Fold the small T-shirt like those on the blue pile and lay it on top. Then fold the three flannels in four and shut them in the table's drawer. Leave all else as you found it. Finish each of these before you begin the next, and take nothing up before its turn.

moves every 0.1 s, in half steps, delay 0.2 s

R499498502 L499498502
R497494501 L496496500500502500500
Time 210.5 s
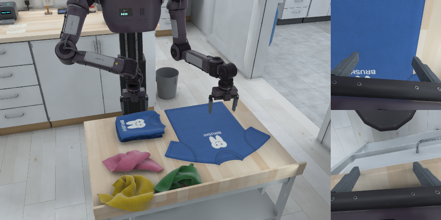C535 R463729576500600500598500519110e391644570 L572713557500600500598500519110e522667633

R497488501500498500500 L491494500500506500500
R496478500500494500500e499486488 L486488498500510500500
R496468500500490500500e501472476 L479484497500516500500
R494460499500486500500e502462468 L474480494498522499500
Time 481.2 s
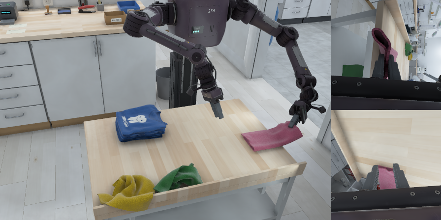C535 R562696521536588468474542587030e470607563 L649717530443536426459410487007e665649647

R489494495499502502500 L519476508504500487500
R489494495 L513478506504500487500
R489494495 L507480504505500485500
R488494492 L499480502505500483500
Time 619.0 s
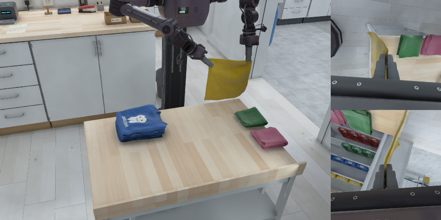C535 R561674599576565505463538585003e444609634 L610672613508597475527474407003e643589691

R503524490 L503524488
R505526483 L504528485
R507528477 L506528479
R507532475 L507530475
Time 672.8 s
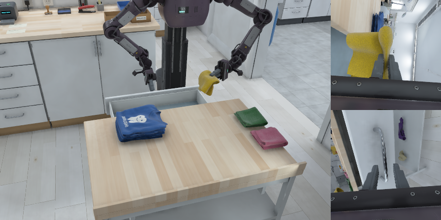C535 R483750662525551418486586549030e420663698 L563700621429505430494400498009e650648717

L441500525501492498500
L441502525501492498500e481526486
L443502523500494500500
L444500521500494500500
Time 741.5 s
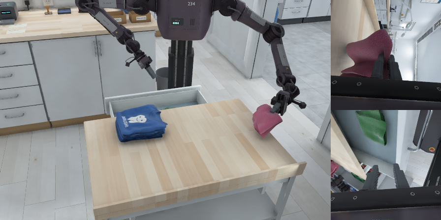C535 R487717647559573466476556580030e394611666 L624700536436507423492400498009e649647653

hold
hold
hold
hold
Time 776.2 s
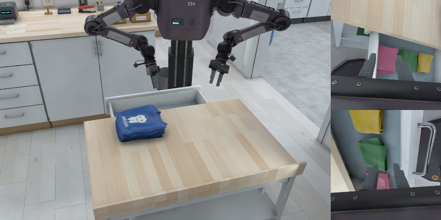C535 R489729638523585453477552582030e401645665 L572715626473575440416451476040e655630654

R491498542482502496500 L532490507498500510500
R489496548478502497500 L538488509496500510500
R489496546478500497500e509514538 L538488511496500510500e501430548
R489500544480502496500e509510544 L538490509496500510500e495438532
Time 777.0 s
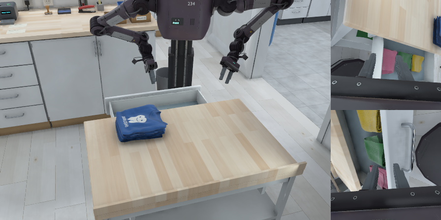C535 R485729655525569432481572567030e405651677 L586711629464569437424439477040e656606668

R489528536484504498500e527518545 L540494509496500508500e496474496
R493530526486504498500e527516541 L538496509496500508500e496480498
R494530516488502498500e525514537 L536496507498500506500e496484502
R498534504490502498500e525512531 L536498507498500504500
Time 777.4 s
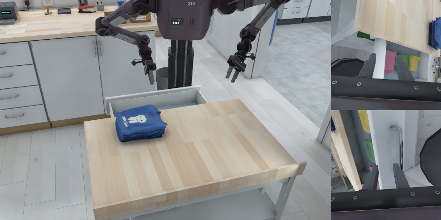C535 R483736663524558422484581556030e412656689 L596710631458564436429433479040e655597669

R500538494492500498500e525514525 L536500505498500504500
R502542488494500498500e525514521 L536500505498500504500
R504542486494500498500e525514521 L534500503498500504500
R502536488e520512518 L526500503
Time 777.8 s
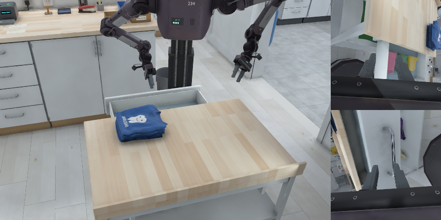C535 R483743663524553419485585550030e416658694 L603710633456562435431430480040e654595669

R500526492498500500500e514508512 L518500504
R500512496 L508498502
R500504498
hold
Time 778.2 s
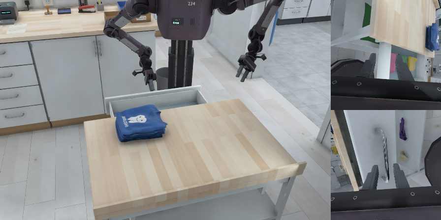C535 R483749661525550417486587548030e421661698 L609710634455561435432429480040e654593670

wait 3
L498500498
R498500498 L496500498
hold
hold
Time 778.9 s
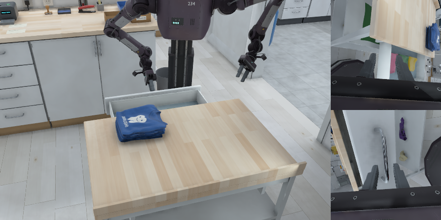C535 R483750661525550417486586548030e421661698 L608710633455561435432429480040e654593670

R498500500
hold
R500502498500500500496
R500504496
R502506490e504498508
R502508486e504498510
R504508484e504502504
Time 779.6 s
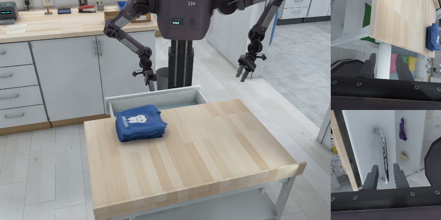C535 R483750660525550417486587548030e422661698 L608710633455561435432429480040e654593670

R504510482
R504510482
R502510482
R502508484
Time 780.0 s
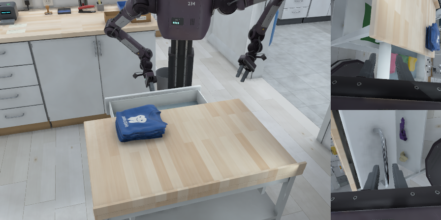C535 R484752656525550417486587548026e422662698 L608710633455561435432429480040e654593670

R504508486
R504508488
R502506490
R500504494
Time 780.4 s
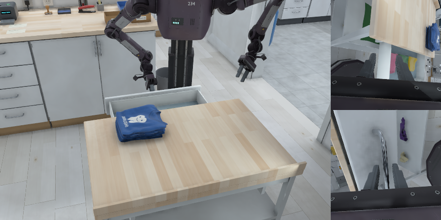C535 R485754653525550417486587548026e423663697 L608710633455561435432429480040e654594670

hold
R500500500
hold
hold
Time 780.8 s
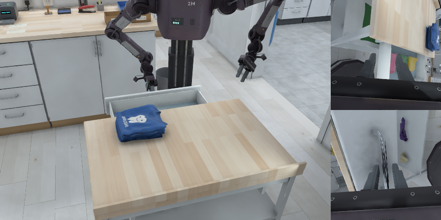C535 R486755652525550417486586548026e423663697 L608710633455561435432429480040e654594670

R498500500500500500474
hold
hold
hold
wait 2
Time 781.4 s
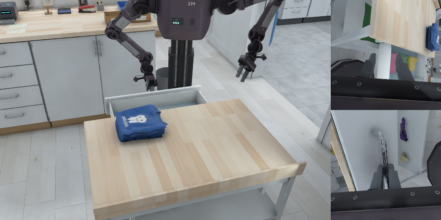C535 R486755652524550417486587548010e423663697 L608710633455561435432429480040e654594670

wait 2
R500500500
R500500498
R502500494
R504500488
R506500482
R505500476
R507500472
R509500468
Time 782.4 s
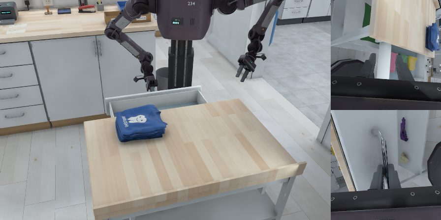C535 R486755650524550417486586548010e423663696 L608710634455561435432429480040e654594670

R509500466
R509500464
R511500460
R511500456
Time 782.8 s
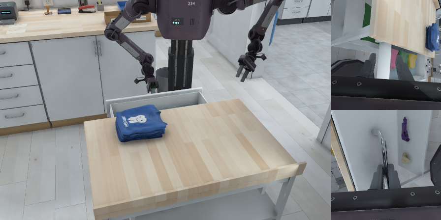C535 R488755644524550417486586548010e423664694 L608710634455561435432429480040e654594670

R513500454
R513500454
R513500454
R513500452
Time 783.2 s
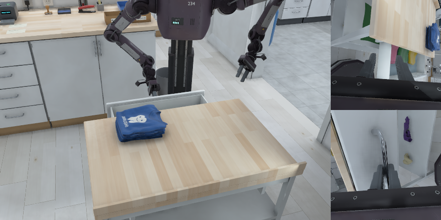C535 R490755636524551417486586548010e423666692 L608710634455561435432429480040e654594670

R513500452
R513500450498500498500
R513500452
R513500452
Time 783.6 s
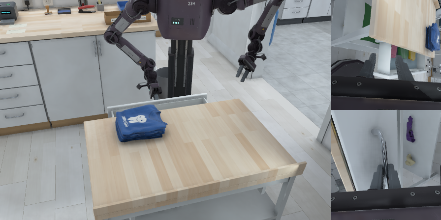C535 R493755626524551417486586549010e424668688 L608710633455561435432429480040e654594670

R513500452
R513500454
R511500456
R511500458
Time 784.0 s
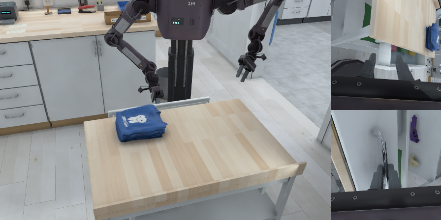C535 R496755617524550417486586548010e425670685 L608710633455561435432429480040e654594670

R511500458
R511500460
R509500464
R507500468
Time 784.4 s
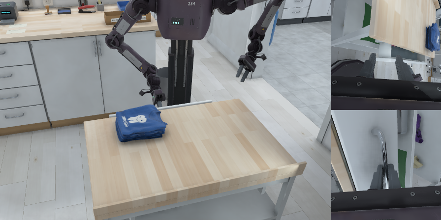C535 R498755608525550417486586548010e426673682 L608710633455561435432429480040e654594670

R507500470
R505500472
R505500478
R504500482
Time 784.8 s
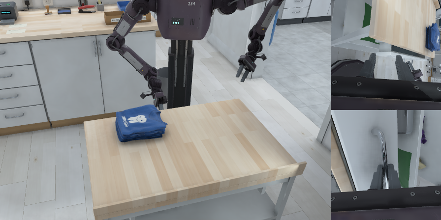C535 R501755600525550417486586548010e428675678 L608710633455561435432429480040e654594670

R502500486
R502498490
R500498494
hold
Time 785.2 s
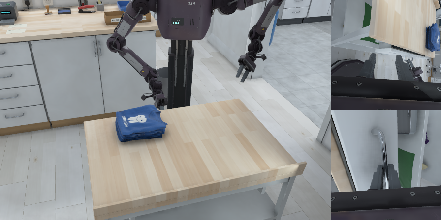C535 R502755597525550417486586548010e429676677 L608710633455561435432429480040e654594670

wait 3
R500498496
hold
R500498496
R500498494
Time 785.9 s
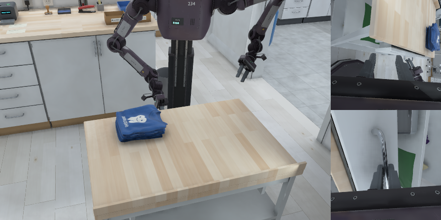C535 R502755596525550417486586548010e429676677 L608710633455561435432429480040e654593670

R500498492
R500498492
R500498492
R500498492
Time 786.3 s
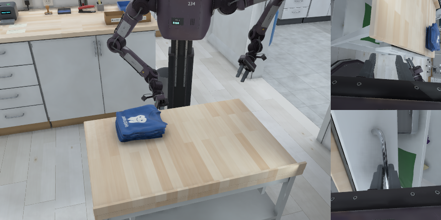C535 R502755595525550417486587548010e429676676 L608710633455561435432429480040e654593670

R502498490
R502498490
R502498490
R502498490
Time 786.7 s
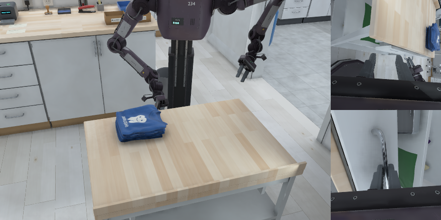C535 R503755594525550417486587548010e430676676 L608710633455561435432429480040e654593670

R502498490
R502498490
R500498490
R500498492
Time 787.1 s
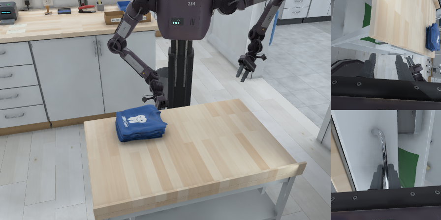C535 R503755592525550417486587548010e430677675 L608710633455561435432429480040e654594670

R500498492
R500498494
R500498496
R500498494
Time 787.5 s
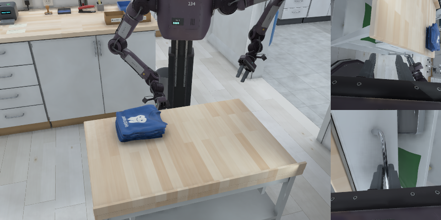C535 R504755589525550417486587548010e431678674 L608710633455561435432429480040e654593670

R500498490
R502498488
R502498486
R502498484
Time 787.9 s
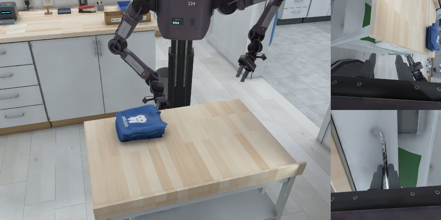C535 R504755589525550417486587548010e431678674 L608710634455561435432429480040e654593670

R498500498500500500500
hold
hold
hold
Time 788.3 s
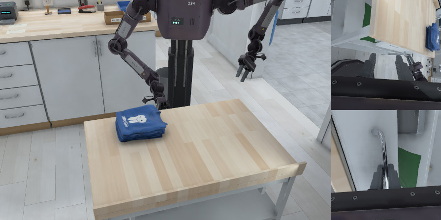C535 R504755589525550417486586548010e431678674 L608710634455561435432429480040e654594670

hold
hold
R498500500
hold
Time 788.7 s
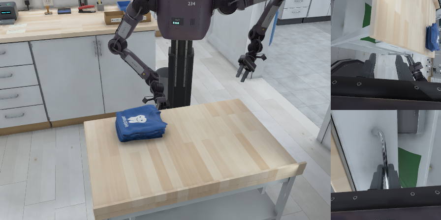C535 R504755589525550417486586548010e431678674 L608710633455561435432429480040e654594670

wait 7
R498500502500500500518
hold
hold
hold
hold
hold
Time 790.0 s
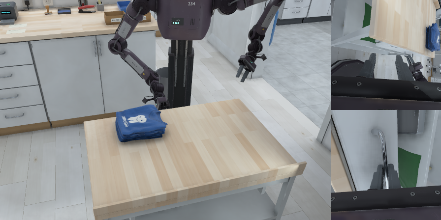C535 R504755589525550417486586548015e431678674 L608710633455561435432429480040e654593670

hold
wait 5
R498496502500500500504
R496494506
R492490514
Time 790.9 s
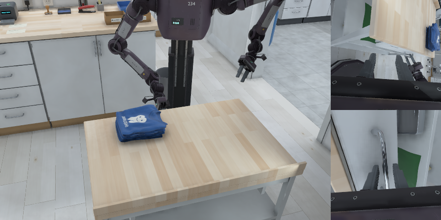C535 R504755589525550417486586548028e431678674 L608710633455561435432429480040e654594670

R491486524
R491482530
R491480532
R487480532498500500518
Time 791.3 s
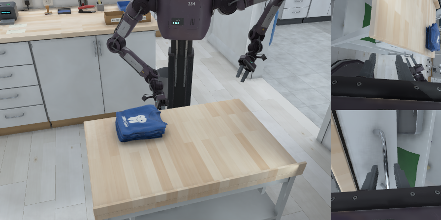C535 R503752594524551417486586549032e428675676 L608710633455561435432429480040e654594670

R485478534
R479478537
R475476539
R469474539
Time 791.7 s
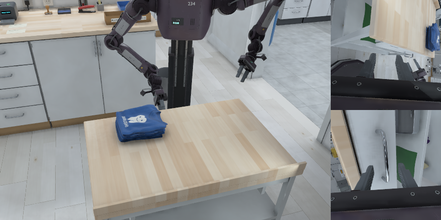C535 R500748600524550417486587548050e425673679 L608710633455561435432429480040e654594670

R467472539
R469474537
R471478533
R475482525
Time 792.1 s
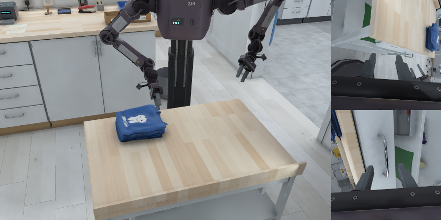C535 R493742609524550417486586548050e417664683 L608710633455561435432429480040e654594670

R482488516
R490494510
R494496504
R498498502
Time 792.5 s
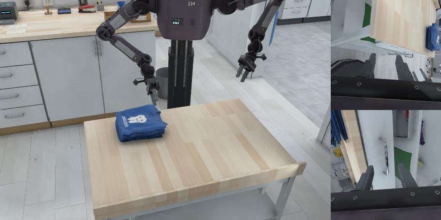C535 R489739613524550417486587548050e414660684 L608710633455561435432429480040e654594670

hold
hold
hold
hold
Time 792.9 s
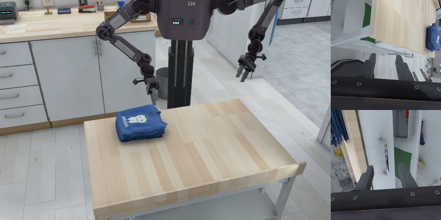C535 R489739614524550417486587548050e413660684 L608710633455561435432429480040e654594670

hold
hold
hold
hold
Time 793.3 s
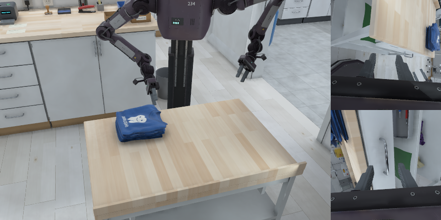C535 R489739614524550417486587548050e413660684 L608710633455561435432429480040e654594670

done
